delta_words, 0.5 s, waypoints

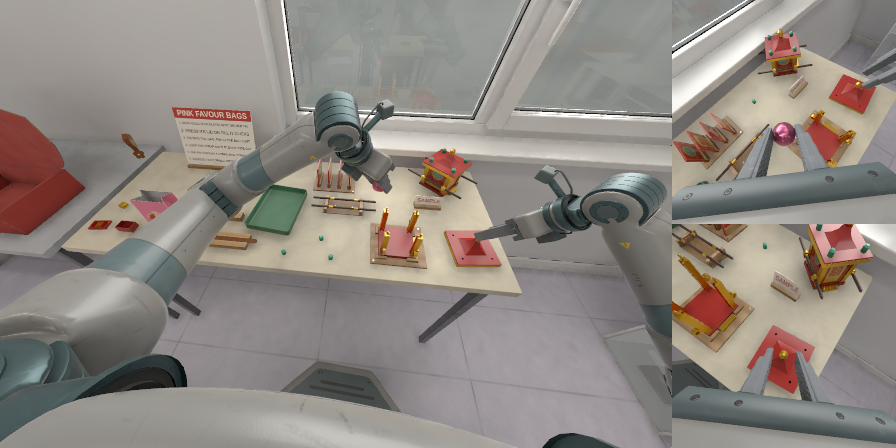R 406 478 364, -16 89 43, 94 0 35, 40. L 115 385 459, 43 81 39, 66 0 -75, 40. Base. Camera 569, 0 77 64, 100 0 0

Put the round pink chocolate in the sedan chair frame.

R right 0 L right 64 down 47 near 72 cw 3 close 1 B500500500
